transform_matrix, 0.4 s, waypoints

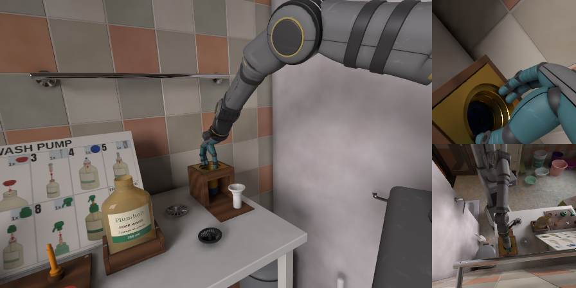R 666 -143 122, 1 -2 -100, 97 -23 1, 54, tips 13 6 105, 18 73 106, 3 71 105. Base. Camera 168 351 338, 67 -72 -20, -74 -67 -7
matrix: 0.226 0.974 0.009 0.666 0.974 -0.226 -0.022 -0.143 -0.019 0.014 -1.000 0.122; gripper: 0.054; thumb: 0.013 0.006 0.105; index: 0.018 0.073 0.106; middle: 0.003 0.071 0.105
base: 0.000 0.000 0.000

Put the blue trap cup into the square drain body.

matrix: 0.278 0.961 0.005 0.652 0.961 -0.278 -0.020 -0.142 -0.018 0.010 -1.000 0.143; gripper: 0.076; thumb: 0.013 -0.005 0.104; index: 0.018 0.084 0.105; middle: 0.003 0.085 0.104
